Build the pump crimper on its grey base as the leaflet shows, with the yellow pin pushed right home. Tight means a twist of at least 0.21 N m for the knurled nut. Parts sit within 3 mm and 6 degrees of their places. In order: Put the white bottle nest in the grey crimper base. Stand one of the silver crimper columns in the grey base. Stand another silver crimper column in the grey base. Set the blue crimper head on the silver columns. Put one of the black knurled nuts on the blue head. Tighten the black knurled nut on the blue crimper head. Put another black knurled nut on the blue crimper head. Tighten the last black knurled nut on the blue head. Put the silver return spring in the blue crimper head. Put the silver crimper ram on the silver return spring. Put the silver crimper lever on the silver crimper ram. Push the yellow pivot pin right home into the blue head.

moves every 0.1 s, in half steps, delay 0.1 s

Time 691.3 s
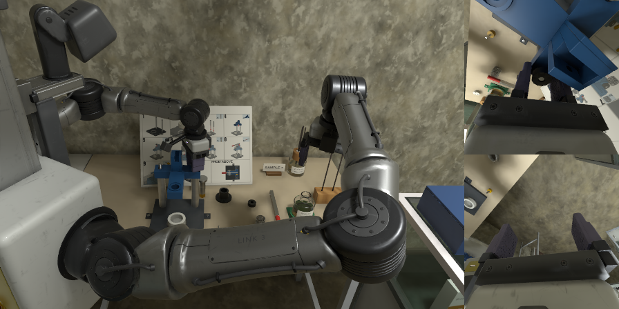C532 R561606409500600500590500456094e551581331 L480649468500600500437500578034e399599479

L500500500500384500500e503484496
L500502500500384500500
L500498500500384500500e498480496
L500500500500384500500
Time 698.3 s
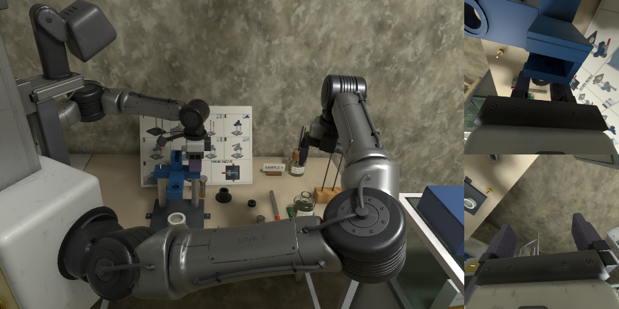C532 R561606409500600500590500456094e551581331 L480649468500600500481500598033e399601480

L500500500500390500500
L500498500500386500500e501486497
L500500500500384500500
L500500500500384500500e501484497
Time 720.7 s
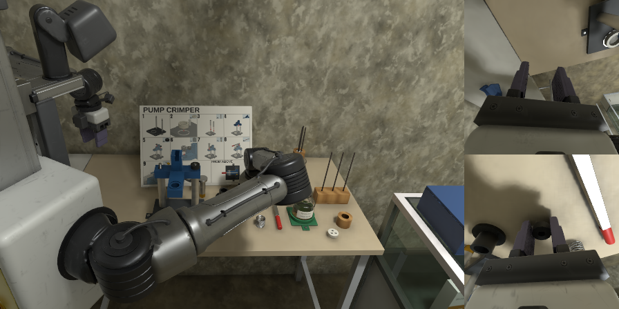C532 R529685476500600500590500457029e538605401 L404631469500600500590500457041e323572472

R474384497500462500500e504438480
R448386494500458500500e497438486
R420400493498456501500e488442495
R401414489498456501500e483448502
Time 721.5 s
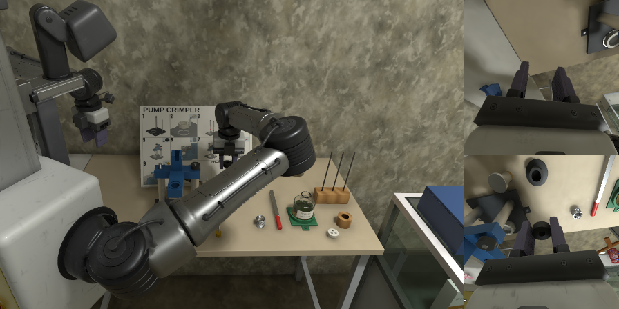C532 R500645472500600500599500514029e532582400 L404631469500600500590500457041e323572472

R390422490500458500500
R391422487500458500500e455456522
R388426486500456500500e450456525
R386436487500452500500e445464529
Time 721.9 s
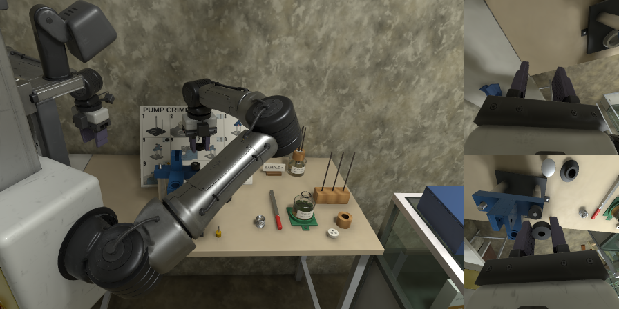C532 R477629470501600500590499543029e523573404 L404631469500600500590500457041e323572472

R387476489498440501500e450490538
R394520490498430501500e455512545
R427568492499436503500e476536541
R462590496501448502500
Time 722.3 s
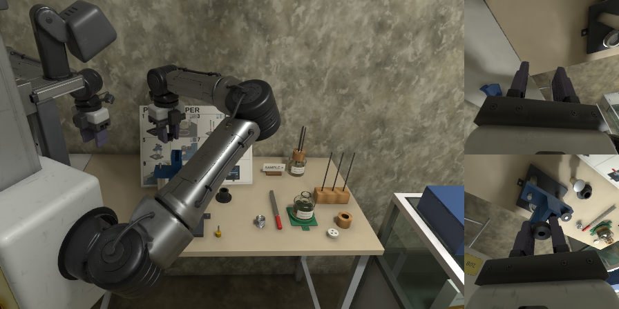C532 R455627467501600500563500578029e514574413 L404631469500600500590500457041e323572472

R490582498500466500500
R500556500500480500500
R500528500
hold
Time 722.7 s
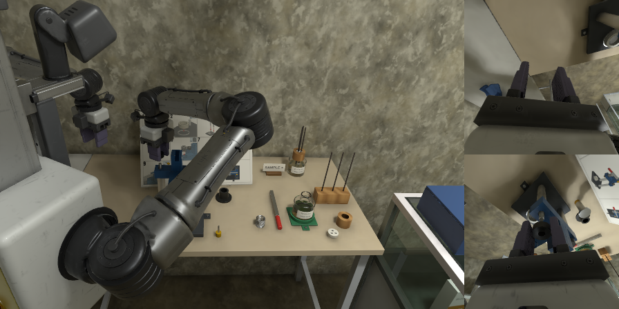C532 R452642467500600500544500590029e515582416 L404631469500600500590500457041e323572472

hold
hold
hold
R502508499
R502516499
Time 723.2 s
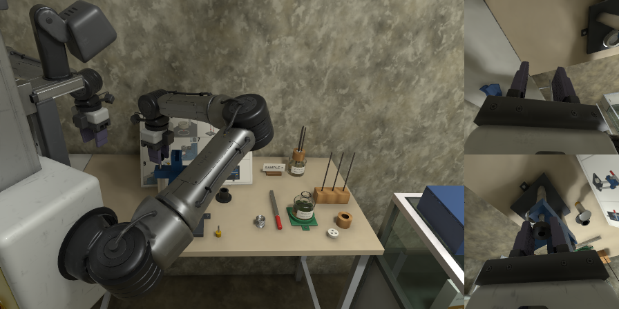C532 R452642467500600500544500590029e515582416 L404631469500600500590500457041e323572472

R502522499
R500520500
R500520500
R500518500
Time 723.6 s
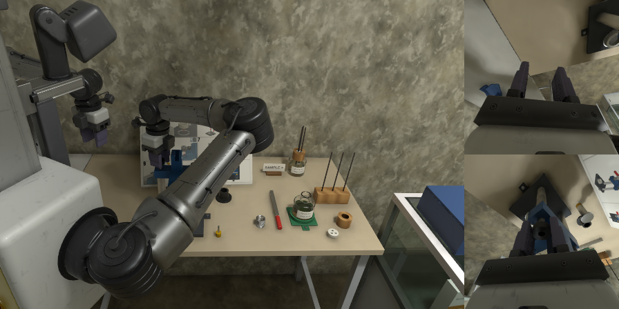C532 R453647467500600500545500590029e515584417 L404631469500600500590500457041e323572472

hold
hold
hold
R500502500500542500500e495484498
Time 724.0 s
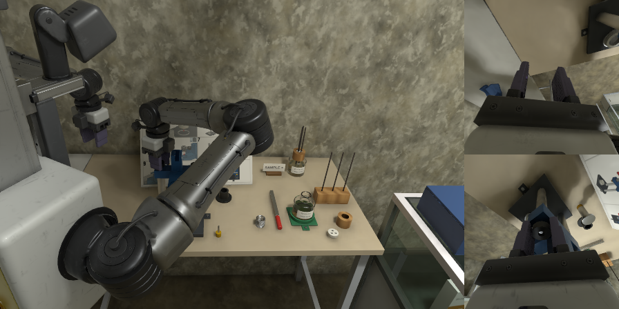C532 R452648467500600500544500590029e515585417 L404631469500600500590500457041e323572472

R500502500500582500500
R500502500500602500500
R500502500500604500500e487476497
R500502500500606500500
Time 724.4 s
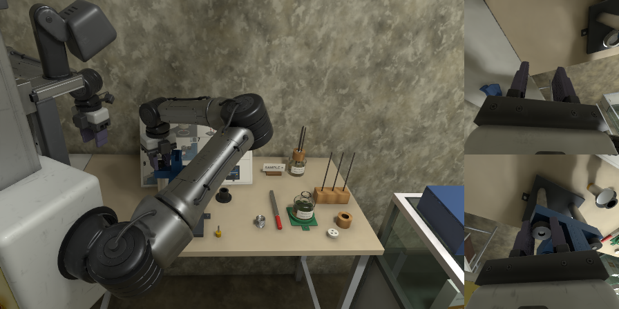C532 R452648467500600500589500545029e513580416 L404631469500600500590500457041e323572472

R500502500500606500500e483472497
R500502500500606500500
R500502500500606500500e482472495
R500502500500604500500
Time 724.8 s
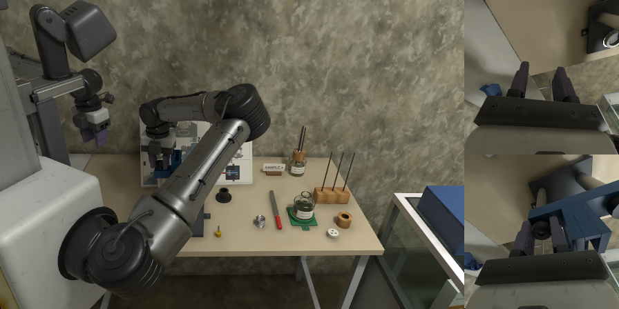C532 R452648467500600500596500471029e510575416 L404631469500600500590500457041e323572472

R500502500500604500500e479470497
R500502500500604500500
R500502500500606500500e473466495
R500502500500606500500
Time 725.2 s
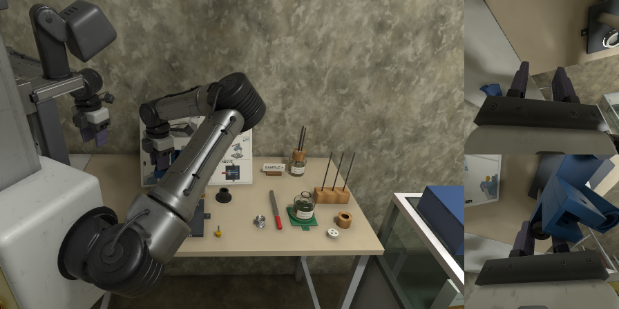C532 R452648467500600500551500414029e506568415 L404631469500600500590500457041e323572472

R500502500500606500500
R500502500500604500500e469468495
R500502500500598500510
R500502500500562500505
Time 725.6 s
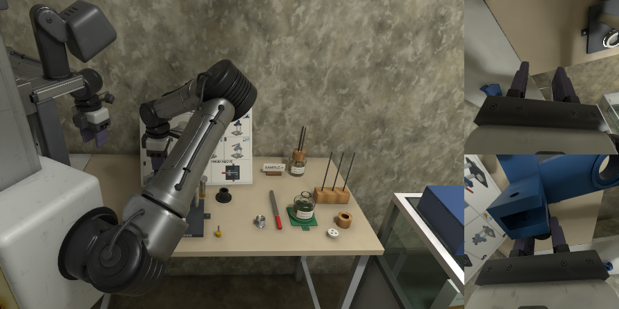C532 R452648467500600500480500402029e500562413 L404631469500600500590500457041e323572472

R500502500500526500500
hold
hold
R498498501500498500500
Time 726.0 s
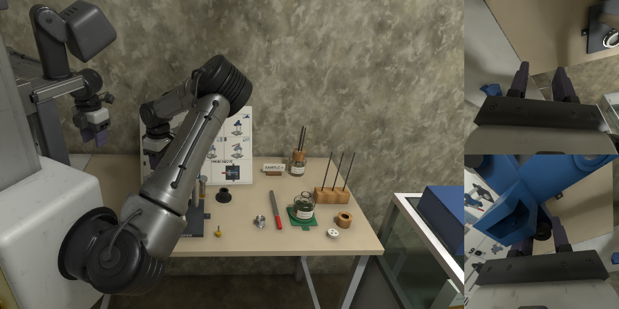C532 R453648467500600500469500405034e499561413 L404631469500600500590500457041e323572472

R498498501500490500500
R500500500500454500500
R500500500500412500500e527526505
R502500499500390500500
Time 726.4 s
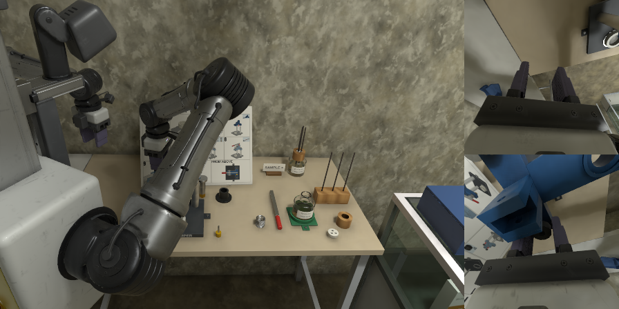C532 R452648467500600500500500400034e502564414 L404631469500600500590500457041e323572472

R500500500500386500500
R500502500500384500500e528536506
R500500500500384500500
R500500500500386500500e521530505
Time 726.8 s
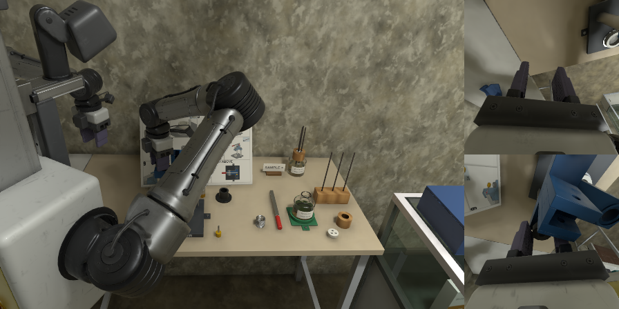C532 R452648467500600500573500432034e508571415 L404631469500600500590500457041e323572472

R500500500500386500500
R501500502500384500500
R501502502500384500500e516530505
R500500500500386500500
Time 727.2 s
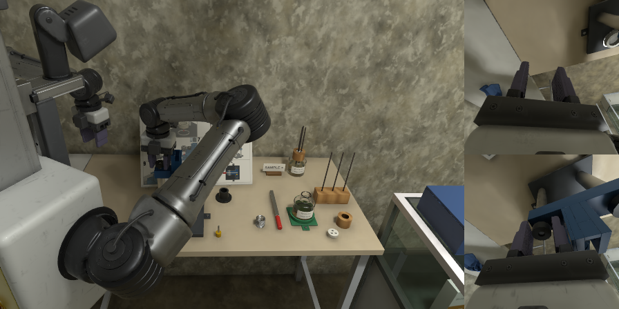C532 R453648467500600500600500507034e512578416 L404631469500600500590500457041e323572472

R500500500500384500500
R500500500500384500500e511526504
R500500500500384500500
R500500500500386500500
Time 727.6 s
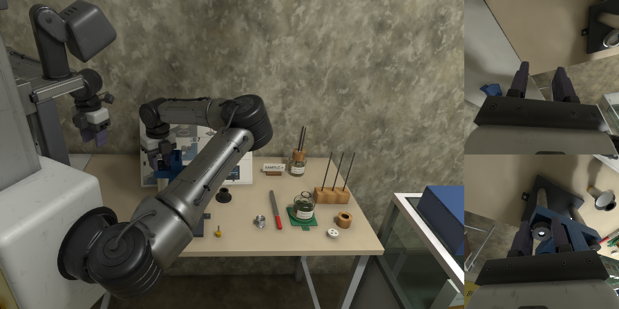C532 R452648467500600500563500578034e515584417 L404631469500600500590500457041e323572472

R500500500500386500500e508522503
R500500500500384500500
R500500500500384500500e507516501
R500502500500384500500
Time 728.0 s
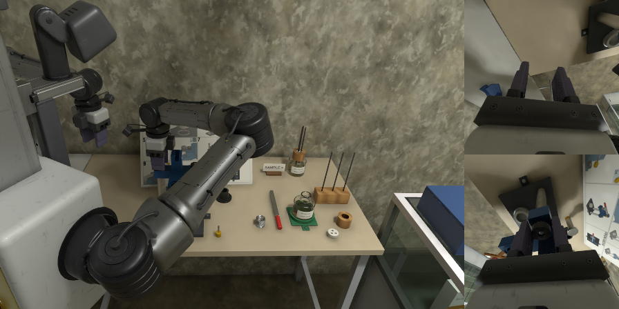C532 R452648467500600500486500599034e516588418 L404631469500600500590500457041e323572472

R500500500500386500500
R500500500500386500500e505520502
R500500500500384500500
R500500500500384500500e504516503
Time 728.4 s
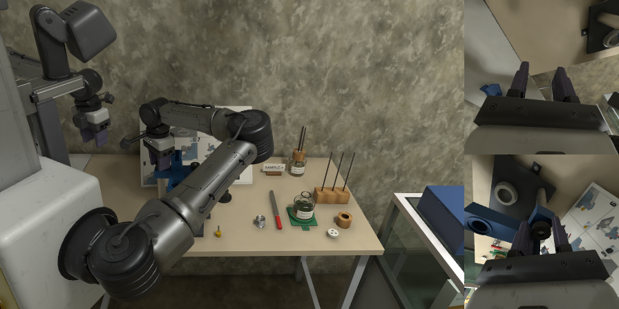C532 R452648467500600500418500557033e517593418 L404631469500600500590500457041e323572472

R500502500500384500500
R501500502501386502500e504512500
R500502500500386500500
R499498498500384500500
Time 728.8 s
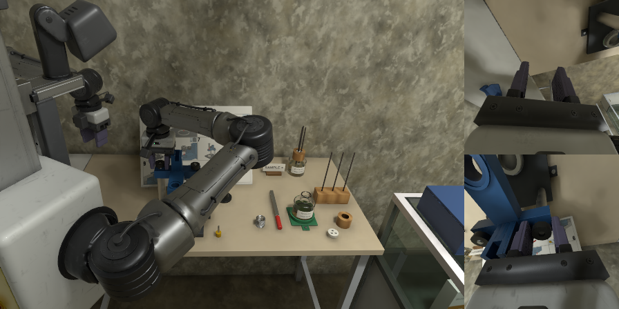C532 R453648467500600500402500479034e518596419 L404631469500600500590500457041e323572472

R499500498500392500500e503514501
R500500500500430500500
hold
hold
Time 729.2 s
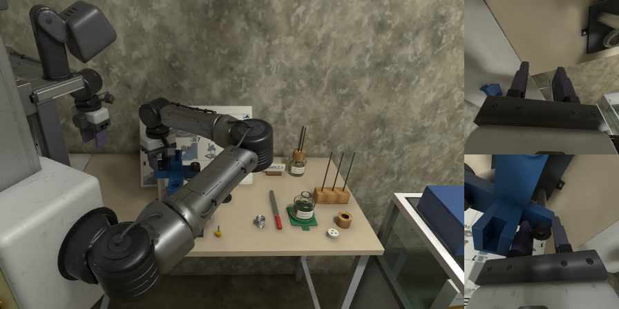C532 R452648467500600500426500433033e518598419 L404631469500600500590500457041e323572472

R500500500500500500466
hold
hold
hold
hold
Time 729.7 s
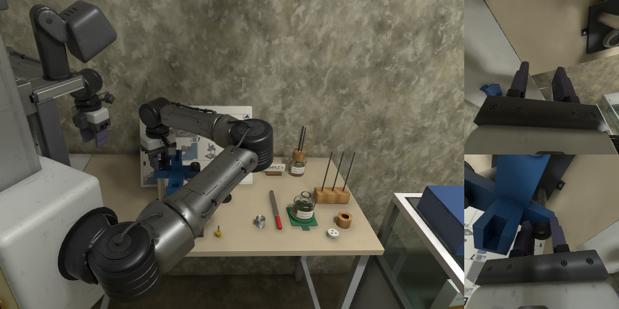C532 R452648467500600500426500433028e518598419 L404631469500600500590500457041e323572472

hold
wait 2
R500502500500546500500
R500502500500592500500e499488498
R500502500500614500500
